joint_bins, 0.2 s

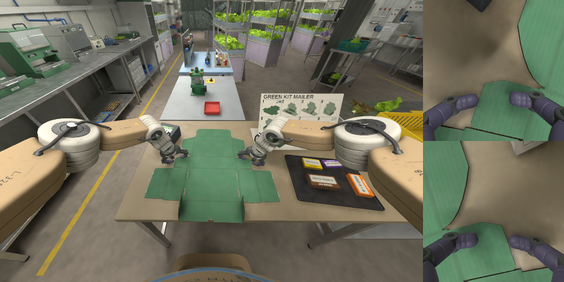R joints 83 13 -116 57 -46 -3 -106, 556 -191 5, 32 8 -94, -39 -90 -21, 36, tips 0 -26 130, 0 26 130. L joints 82 9 -115 49 -47 0 -112, 567 178 4, 31 -9 -95, 34 -92 20, 36, tips 0 27 130, 0 -26 130. Torso joints 522. Base. Head 0 44. Camera 103 0 595, 72 0 -70, 0 -100 0

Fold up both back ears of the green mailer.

128 127 128 128 127 128 129 73 128 128 128 128 128 128 128 127 128 128 127 127 129 74 128 128 128 128 129 128 128 128 128 128 128 128
